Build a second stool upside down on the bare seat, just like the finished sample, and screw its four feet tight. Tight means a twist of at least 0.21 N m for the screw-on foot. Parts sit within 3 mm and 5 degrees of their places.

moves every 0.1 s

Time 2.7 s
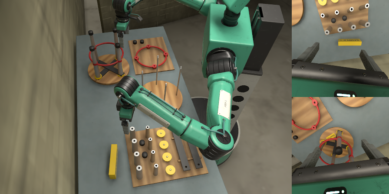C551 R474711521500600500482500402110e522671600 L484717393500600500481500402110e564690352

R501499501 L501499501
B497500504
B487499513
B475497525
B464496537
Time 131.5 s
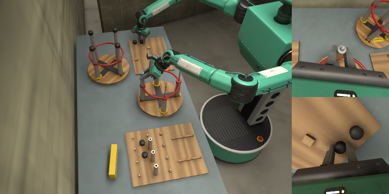C551 R496789612500600500414500551029e579702641 L496738477430571508510499599021e599681407

L502499499500500500518
hold
hold
hold
R501497499 L502497500
R501491498 L506491499
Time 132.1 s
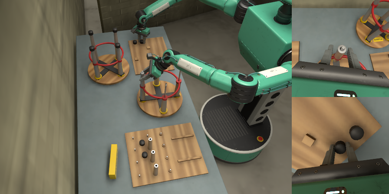C551 R496789612500600500414500551029e579702641 L496738477430571508510499599039e600681407

R501482496 L510483497
R502473486500502500500e499489499 L517471494500499501500
R503467473500504500500e496488495 L521462489500498501500
R503467463500504500500e492489491 L518463479500497500500
R503470458500504500500e490489488 L511470470500496499503
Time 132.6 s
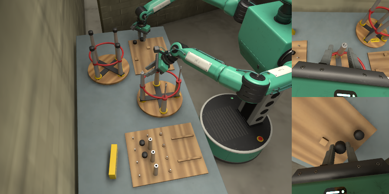C551 R496776602499600500416500555029e579697640 L504723471429571506507499600039e606671399

R502472455500505500500 L500483461500496499500
R503473455500505500500 L493496453500497500500
R503473454500504500500 L492506449500496500500
R503473454500504500500 L496514449500496500500e511511482
R503474455500504500500 L499521451500496501500e512514481
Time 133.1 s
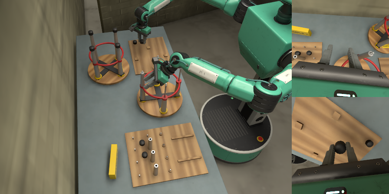C551 R497761577499600500421500561029e572691632 L501722447430571501500499600042e613673389

R504474455499504500500 L502526453500496501503e512517481
R504474454499504500500 L505529455500496500500e512518482
R503473454500504500500 L507530456500496500503e511517484
R503474455500504500500 L507531457500496500500
R503474454500504500500e485486467 L507531457500497500500
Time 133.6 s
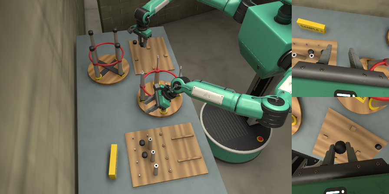C551 R498747552500600499426500567029e564685619 L502738422430571496493499600046e621682378

R503474455500504500500e486484465 L508532458500497500500
R503473454500504500500 L508532459500496500500
R503474455500504500500 L507532462499496500500
R503475456500504500500 L505532466499496501503
R503475455499504500500 L504527477
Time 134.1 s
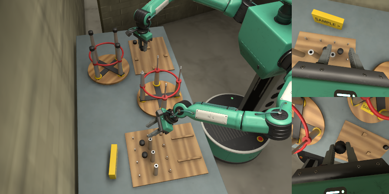C551 R499734527500600500432500573029e557677600 L505756400430571490486499599049e627692371

R503475454500504501500 L503518488500498500500
R504477454500504501500 L502508496
R504480453500504500500
R503485452500505500500
R503488451500505501500
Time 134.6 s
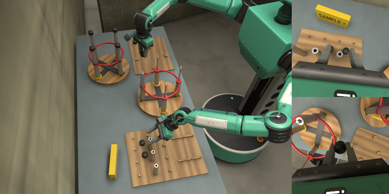C551 R499723501500600500438500578029e554672577 L505762397430571489484499599049e627695371

R503492451499504501500
R503496455499503500500
R503500467500503500500
R502501479
R501500491
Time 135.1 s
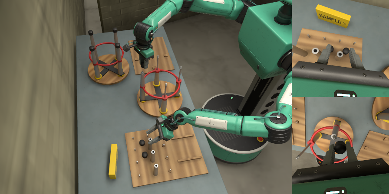C551 R500721479500600500443500582029e555673555 L505762397430571489484499599049e627695371

hold
hold
hold
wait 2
R501499502 L501499502
R501499503
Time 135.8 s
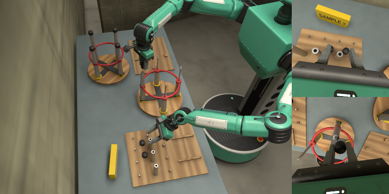C551 R500721479500600500443500582029e555673555 L505762397430571489484499599049e627695371

hold
L500499502
hold
hold
R500501495 L501505501
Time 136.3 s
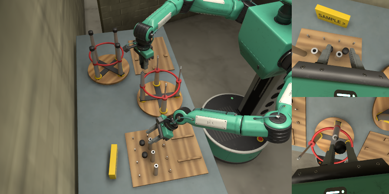C551 R500721479500600500443500582029e555673555 L505762397430571489484499599049e627695371

R498502489 L501512502
R498504489 L501520501
R498506494 L500524501
R499507499 L501522502
R501507501 L501515502500500500460
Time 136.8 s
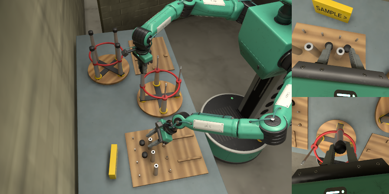C551 R498724475500600500443500582029e555675549 L505773398430571489484499599049e625701372

R502506502 L501507500500500500460
R502506502 L501501500500500500462
hold
R502501501
hold
hold
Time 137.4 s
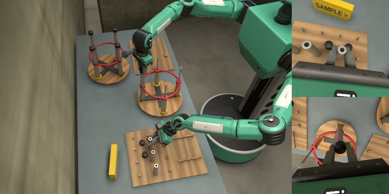C551 R498726475500600499443500582029e555676550 L505775398430571490484499599021e625702372

R502501501500500499515
hold
hold
hold
R504496504 L501494501
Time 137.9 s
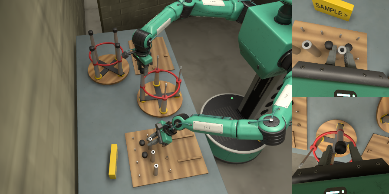C551 R499727475501600500443501582044e555677549 L505775398430571490484499599021e625702372

R510492508500498500500 L501486501e499491501
R514487518500495500500 L501474502500500501500e500486499
R515482531500491500500 L501463503e502481499
R510483542500488500500e499489541 L504457508500501500500
R499488549500485500500e500492542 L506454516500502500500
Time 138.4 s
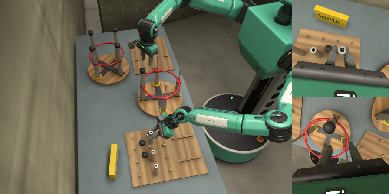C551 R504720489500600500431500572044e554671566 L506758400430571490485499599021e627693371

R490493553500484500500 L509454523500503500500
R484499552500484499500 L511457528499503500500
R483502551500484499500 L512458531500503500500
R484506552500483500500 L514459532500503500500
R485509552500483500500 L514459533500504499500
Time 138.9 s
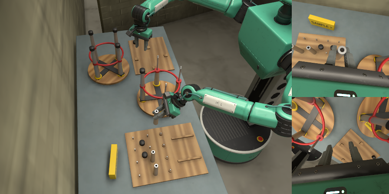C551 R496721518500600500411500547044e555673588 L513735415429570494491499600021e631681370

R487512550500484500500 L514459533500504500500
R489517549500483500500 L514460533500503500500
R492521548500483500500 L514460533500503500500e498478508
R493524547500484500500 L514461535500503500500
R495525546500484500500e507512526 L515463537500503500500
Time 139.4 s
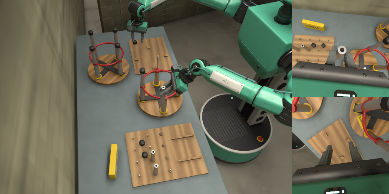C551 R490733544500600499401500517044e559680606 L520713433429571498497500600021e631670373

R496527545500484500503 L517468540500504500500
R495526545500484501500 L518474542500504500500
R495527546500484500500 L519480545500503500500
R495527545500484500500 L520487546500503500500e489484517
R495527545501484500500 L521494548500504500500
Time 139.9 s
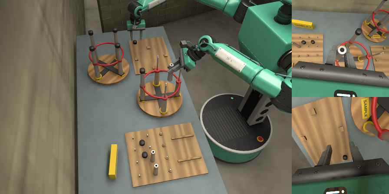C551 R487748570500600499401500486047e565688621 L531703457429571503504500600021e627660381

R496527545501484500500 L521500548500504500500
R496527544500484500500 L521505547501503500500
R495527544500484501500 L520508545501503500500
R496526544500484501500 L517507537500503500500
R496527545500484500500e506509508 L513505526500502500500
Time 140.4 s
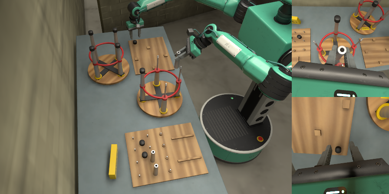C551 R485764595500600499410499456047e570695630 L541706481430571507510500600021e619656391

R496528542500484500500e502510504 L508503514
R496528538500484500500 L504501505
R497526530500486500500
R499521518501490501500
R501513508501494501500
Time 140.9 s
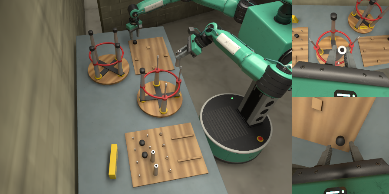C551 R483778611500600499424499436047e572701632 L542707483430571507510500600021e617656394

R501504503
hold
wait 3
R501498498 L501499499
R501498497 L501499498
hold
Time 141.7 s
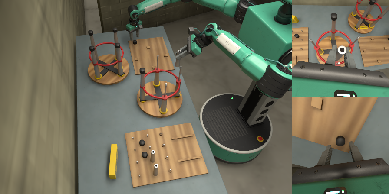C551 R483779611499600499424499435047e572702632 L542707483430571507510500600021e617656394

hold
R502498499
hold
L505499500
L511500502
L514501504501500499500
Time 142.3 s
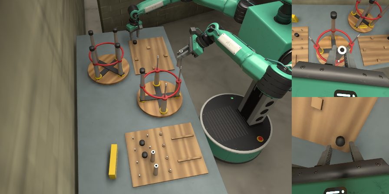C551 R483779610499600499424499435047e572702632 L545707484430571507510499599021e618656393

L513503504e500498501
L510505502
L505507501
L502508500
L501509499
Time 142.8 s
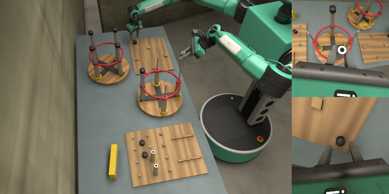C551 R483779611499600499424499435047e572702632 L548711485431572508510499599021e617656394

L502513499
L502522499
L501531500
L501538500
L502538499
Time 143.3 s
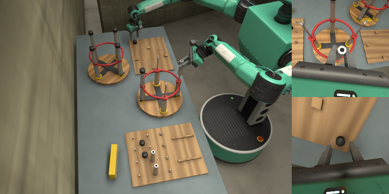C551 R483779611499600499424499435047e572702632 L548727485431572508510499600021e613664394

L502532499
L502524500
L502516500
L502511499
hold
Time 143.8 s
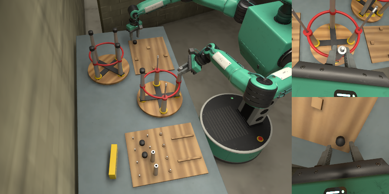C551 R483779611499600499424499435047e572702632 L548738485430571508510499599021e610672394

hold
hold
L501499499500500500518
hold
hold
hold
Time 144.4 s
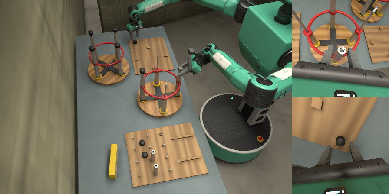C551 R483779611499600499424499435047e572702632 L548738485431571508510498599039e610672394

L503497499e501495502
L507491499e503492501
L513484498500499500500
L520477496500498500500
L520475490500497500500
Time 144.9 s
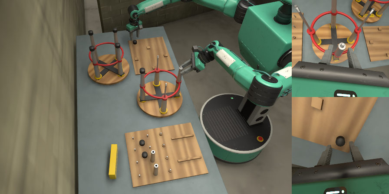C551 R483779611499600499424499435047e572702632 L553732484430571507509499600039e613667393

L513481480500496500500
L503491470500496500503
L492501461500496500500
L485507456500496500500
L482511454500496500500
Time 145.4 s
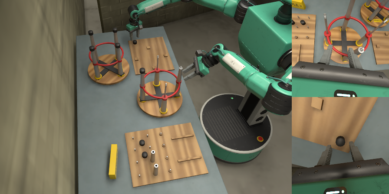C551 R483779610499600499424499435047e572702632 L552728467430571502501499600042e623667381

L481513455500497500500
L481513455499497500500
L481513455499496501500e514511486
L481513456500496501500e512511488
L481513456500496500503e511511489
